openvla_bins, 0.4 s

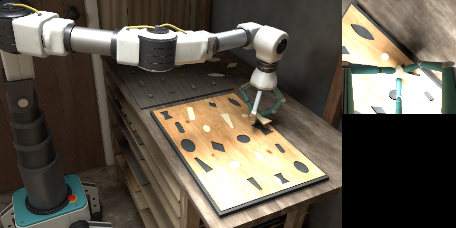R 289 24 1202, -3 81 58, 59 49 -65, 24, tips 0 -16 167, 17 9 168, -17 9 168. Base. Camera 716, 0 -83 -56

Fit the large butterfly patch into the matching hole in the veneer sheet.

131 139 129 128 129 128 13 128 128 128 128 128 128 128 128 128 128 128 128
